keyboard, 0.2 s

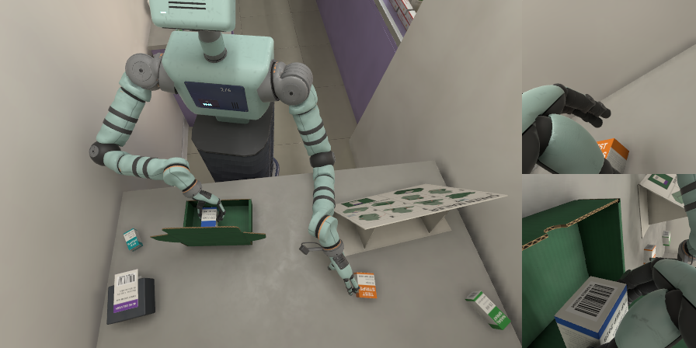R -204 799 221, -9 77 -63, 99 12 1, 45, tips 13 7 105, 18 65 105, 3 65 105. L 222 839 25, 13 94 -33, -55 34 76, 80, tips 13 7 104, 18 -86 105, 3 -85 105. Base. Camera 1713, -3 90 43, 100 4 0

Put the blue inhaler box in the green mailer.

R> x15 L> d33 r6 s12 i1 q15 j4 x1
